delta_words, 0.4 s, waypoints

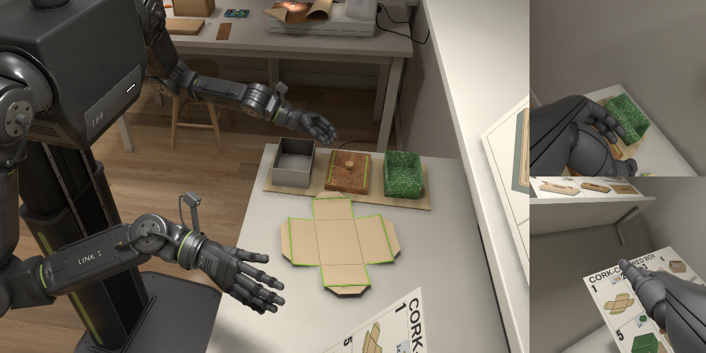R -7 582 445, 91 37 20, 33 -31 -89, 24, tips 47 87 62, 22 120 83, 3 129 86, -15 121 82, -33 101 74. L 137 651 883, 56 28 -78, -73 -28 -63, 27, tips 13 -20 104, 18 -60 105, 3 -60 105, -10 -59 102, -23 -62 91. Base. Camera 1602, -2 66 75, 100 3 0

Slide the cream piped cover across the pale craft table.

R right 25 down 68 away 59 tipnear 17 ccw 8 tipleft 10 close 1t498501500i500500500m500500500r500499500l500501498 L down 8 away 9 tipaway 11 cw 10 tipleft 1 close 10t499500500i500503499m500502500r500502500l500503500 B500500500
